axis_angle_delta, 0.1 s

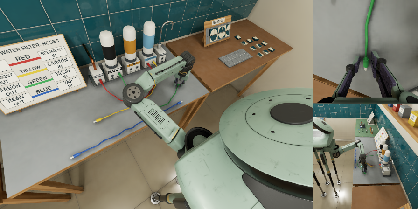R 640 -264 872, 10 -14 -98, 78 63 -1, 30. Base. Camera 195 289 1616, 42 -36 -83, -52 -84 11

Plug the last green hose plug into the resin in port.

position: 0.0 0.0 -0.3; gripper: 3.0
base: 0.0 0.0 0.0
